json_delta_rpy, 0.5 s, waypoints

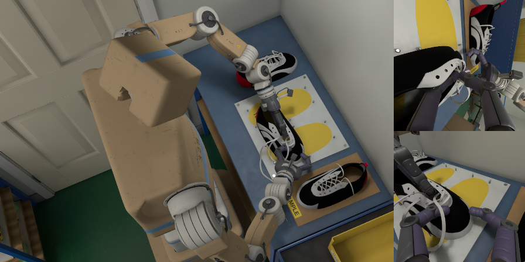R 434 -41 44, 63 62 -47, 65 -75 -12, 33, tips 0 -25 130, 0 25 131. L 416 28 75, 5 -81 -59, -4 -59 81, 0, tips 0 6 147, 0 -4 147. Base. Camera 51 -580 1660, 5 43 -90, 92 -37 -12

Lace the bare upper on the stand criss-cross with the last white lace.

{"right": {"position": {"x": 0.1, "y": -0.2, "z": -3.6}, "rotation": {"roll": -0.6, "pitch": -0.1, "yaw": -0.2}, "grip": 0.28, "thumb": {"thumb_x": 0.0, "thumb_y": -2.0, "thumb_z": 2.0}, "index": {"index_x": 0.0, "index_y": 0.0, "index_z": 0.3}}, "left": {"position": {"x": 0.9, "y": -15.6, "z": 20.2}, "rotation": {"roll": -9.2, "pitch": -9.6, "yaw": 0.2}, "thumb": {"thumb_x": 0.0, "thumb_y": -11.0, "thumb_z": -5.0}, "index": {"index_x": 0.0, "index_y": 15.9, "index_z": -8.0}}, "base": {"forward": 0.1, "left": 0.0, "turn_left": 0.0}}
